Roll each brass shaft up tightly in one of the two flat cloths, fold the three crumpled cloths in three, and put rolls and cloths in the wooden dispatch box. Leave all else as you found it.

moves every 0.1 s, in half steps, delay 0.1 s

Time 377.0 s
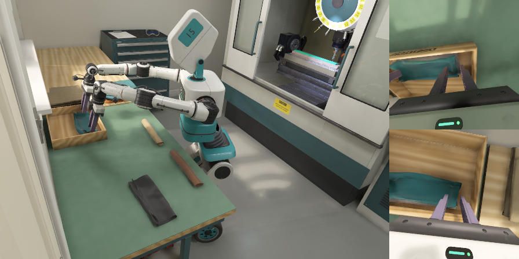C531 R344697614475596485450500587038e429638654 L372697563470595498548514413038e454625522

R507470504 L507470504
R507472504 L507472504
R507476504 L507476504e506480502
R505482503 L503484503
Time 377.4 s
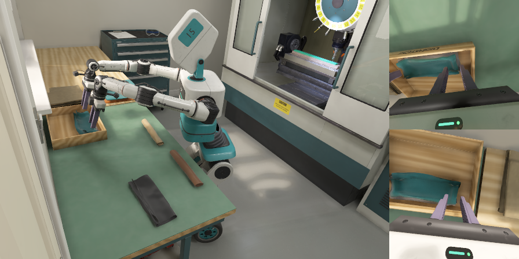C531 R345691615475596485450500587038e430635657 L374690564470595499548514413038e455622522

R502490501 L501488502
R500496500
hold
hold
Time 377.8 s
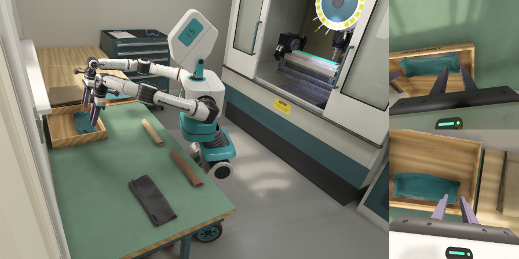C531 R346688615475596485450500587038e430633658 L374688565470595498548514413038e455620522

hold
R504498499500498500500 L502496499
R508492500502496501500 L503490495501502498503
R515484500504490501500 L507480489499504498500
R521478497504486501504 L510472486497506495504
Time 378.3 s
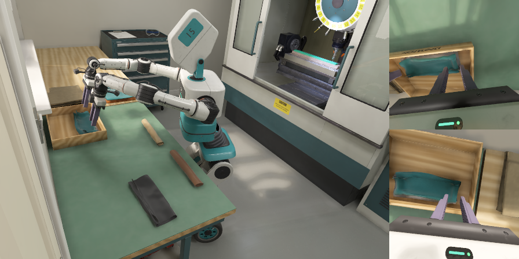C531 R347687615475596486449499586038e430632659 L375687564471596499548513413038e456620522

R532472496506480502500 L515466481495508495500
R545470495508474502505 L517466474495510495500
R554478492508470502500 L519478468498514493500
R561486487508468500500 L520492464498514493503
